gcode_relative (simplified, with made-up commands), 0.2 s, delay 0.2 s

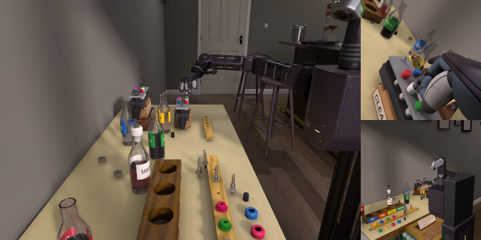R 497 -432 938, 15 19 -97, 75 62 24, 0, tips 17 37 68, 15 39 104, 5 37 63, -9 34 56, -19 33 50. Base. Camera 496 701 1245, 3 -94 -35, -100 -2 -1

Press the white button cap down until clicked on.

G91 G1 X1.4 Y-0.7 Z12.1
